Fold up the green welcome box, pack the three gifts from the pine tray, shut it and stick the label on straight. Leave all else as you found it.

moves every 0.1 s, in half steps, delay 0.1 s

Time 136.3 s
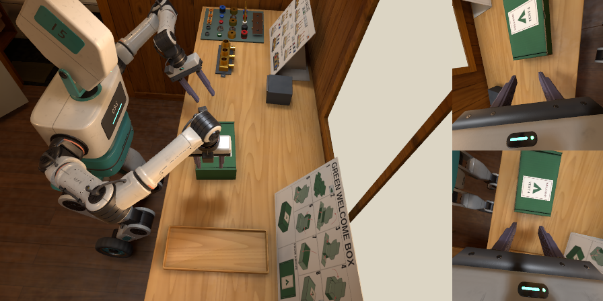C555 R493714387502598521600498502060e433673332 L486719470550586487413550498060e441677551

done
